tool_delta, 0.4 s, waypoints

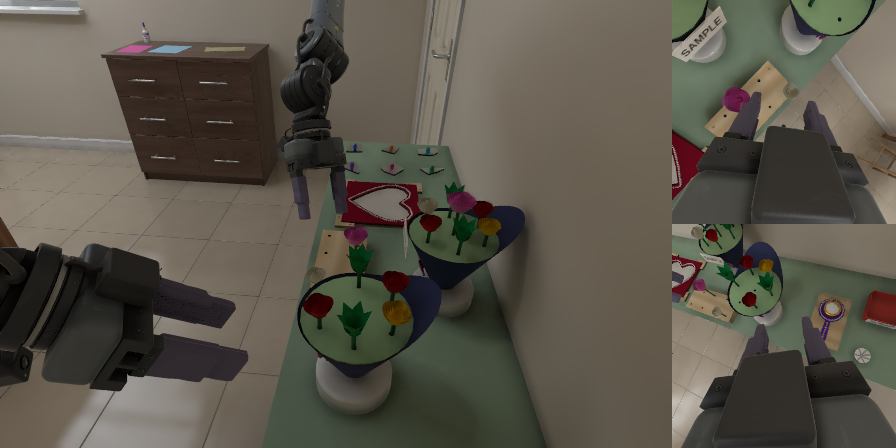R -100 279 221, 71 65 29, 38 0 -93, 50. L -21 371 572, 14 86 -50, -87 -13 -47, 62. Base. Camera 559, 0 58 82, 100 0 0

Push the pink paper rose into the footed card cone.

R500500500 L453422505511512518500 B500500500
